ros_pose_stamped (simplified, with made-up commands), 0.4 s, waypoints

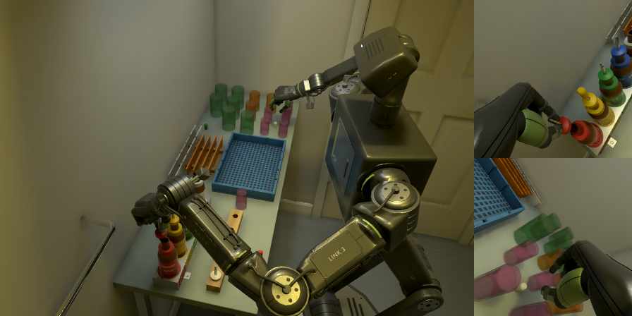R 183 -642 92, 20 -33 -92, 97 -7 23, 13, tips 15 27 125, 15 67 125, 6 43 74, -10 40 66, -22 39 60. L 579 125 233, 0 0 -100, -76 65 1, 0, tips 15 -34 124, 17 -51 126, 6 -45 62, -10 -42 56, -22 -42 51. Base. Camera 410 800 1021, -3 -77 -64, -100 2 2
right_pose: {position: {x: 0.1827, y: -0.6423, z: 0.0921}, orientation: {x: 0.729, y: 0.655, z: -0.039, w: 0.193}}
right_gripper: {position: 0.0128}
right_thumb: {thumb_x: 0.0154, thumb_y: 0.0271, thumb_z: 0.1247}
right_index: {index_x: 0.0152, index_y: 0.0666, index_z: 0.1254}
right_middle: {middle_x: 0.0062, middle_y: 0.0431, middle_z: 0.0742}
right_ring: {ring_x: -0.0102, ring_y: 0.0400, ring_z: 0.0657}
right_little: {little_x: -0.0216, little_y: 0.0387, little_z: 0.0599}
left_pose: {position: {x: 0.5792, y: 0.1246, z: 0.2329}, orientation: {x: 0.419, y: -0.908, z: -0.002, w: 0.001}}
left_gripper: {position: 0.0000}
left_thumb: {thumb_x: 0.0147, thumb_y: -0.0341, thumb_z: 0.1239}
left_index: {index_x: 0.0166, index_y: -0.0513, index_z: 0.1256}
left_middle: {middle_x: 0.0062, middle_y: -0.0450, middle_z: 0.0622}
left_ring: {ring_x: -0.0099, ring_y: -0.0422, ring_z: 0.0559}
left_little: {little_x: -0.0217, little_y: -0.0417, little_z: 0.0506}
base: {forward: 0.0000, left: 0.0000, turn_left: 0.000}

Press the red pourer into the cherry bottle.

right_pose: {position: {x: 0.1822, y: -0.6421, z: 0.0923}, orientation: {x: 0.729, y: 0.655, z: -0.039, w: 0.193}}
right_thumb: {thumb_x: 0.0155, thumb_y: 0.0272, thumb_z: 0.1247}
right_index: {index_x: 0.0150, index_y: 0.0665, index_z: 0.1257}
right_middle: {middle_x: 0.0064, middle_y: 0.0433, middle_z: 0.0741}
right_ring: {ring_x: -0.0103, ring_y: 0.0399, ring_z: 0.0658}
right_little: {little_x: -0.0212, little_y: 0.0393, little_z: 0.0593}
left_pose: {position: {x: 0.5720, y: 0.1228, z: 0.2202}, orientation: {x: 0.419, y: -0.908, z: 0.003, w: 0.000}}
left_thumb: {thumb_x: 0.0157, thumb_y: -0.0458, thumb_z: 0.1205}
left_index: {index_x: 0.0186, index_y: -0.0397, index_z: 0.1217}
left_middle: {middle_x: 0.0062, middle_y: -0.0450, middle_z: 0.0621}
left_ring: {ring_x: -0.0100, ring_y: -0.0425, ring_z: 0.0559}
left_little: {little_x: -0.0209, little_y: -0.0409, little_z: 0.0510}
base: {forward: 0.0000, left: -0.0001, turn_left: 0.000}
